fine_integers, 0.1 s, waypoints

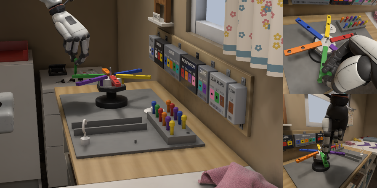R 442 109 190, -2 25 -97, 64 -74 -20, 6, tips 21 51 177, 33 75 178, 9 82 178, -14 61 80, -31 59 73. Base. Camera 243 -1760 583, 23 93 -28, 97 -24 0
44234,10944,18959,-27199,-9900,-1013,609,2125,5141,17651,3329,7539,17812,883,8221,17818,-1405,6136,7968,-3109,5937,7261,0,0,0

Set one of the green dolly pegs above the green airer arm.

44234,10944,22459,-27209,-9913,-983,0,2107,5834,17454,3328,7422,17700,862,7609,17529,-1426,6114,7952,-3076,5931,7221,48,-14,4
